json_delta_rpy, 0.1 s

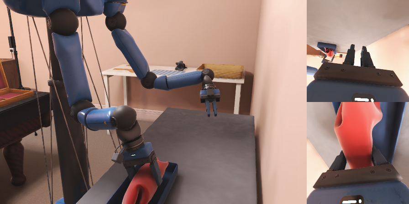R 526 -437 76, 33 2 -95, -94 -4 -33, 70. L 635 136 132, 26 -66 -71, 96 28 10, 22. Base. Camera 815 -1121 568, -35 89 -29, 93 36 -1

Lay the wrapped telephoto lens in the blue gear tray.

{"right": {"position": {"x": -4.1, "y": 0.0, "z": -7.1}, "rotation": {"roll": 0.0, "pitch": 2.5, "yaw": 0.0}, "grip": 0.64}}
